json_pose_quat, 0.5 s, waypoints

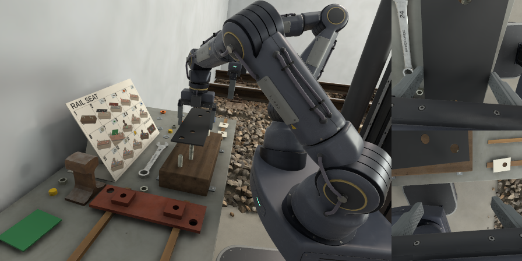R 253 -323 285, 0 0 -100, -15 -99 0, 110. L 383 -178 193, 0 0 -100, -99 13 0, 103. Base. Camera 368 584 514, 2 -91 -42, -100 -5 8
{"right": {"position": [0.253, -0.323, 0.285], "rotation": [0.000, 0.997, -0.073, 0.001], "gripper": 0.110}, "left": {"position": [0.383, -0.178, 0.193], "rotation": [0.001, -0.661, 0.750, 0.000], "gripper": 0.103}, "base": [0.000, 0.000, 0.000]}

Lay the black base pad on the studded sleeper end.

{"left": {"position": [0.380, -0.189, 0.172], "rotation": [0.002, -0.644, 0.765, -0.002], "gripper": 0.093}}
